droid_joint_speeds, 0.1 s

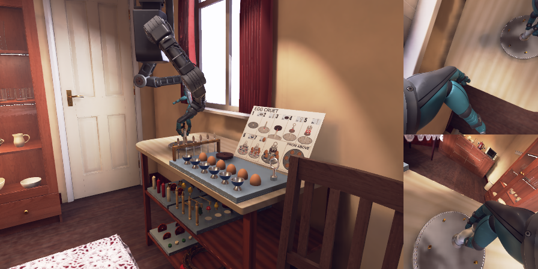R joints 36 24 -98 95 71 -84 -114, 165 -65 81, 0 0 -100, -98 -19 0, 16, tips 13 26 124, 24 59 125, 7 57 125, -10 41 58. L joints -39 19 -7 138 9 -104 12, 143 242 203, -69 11 -71, -71 5 70, 96, tips 15 12 123, 21 -106 124, 4 -106 125, -13 -107 122. Torso joints 634. Base. Camera 163 -1738 436, 7 98 -21, 100 -7 -1

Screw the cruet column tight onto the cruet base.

[-0.44, 0.56, 0.51, 0.33, -0.02, 0.91, 1.18, 0.98, 0.000, 0.000, 0.000, 0.000, 0.000, 0.000, 0.000, 0.000, 0.000, 0.000, 0.000, 0.000, 0.00, 0.00, 0.00, 0.00, 0.00, 0.00, 0.00, 0.00, 0.000, 0.000, 0.000, 0.000, 0.000, 0.000, 0.000, 0.000, 0.000, 0.000, 0.000, 0.000, 0.000, 0.000, 0.000, 0.00]
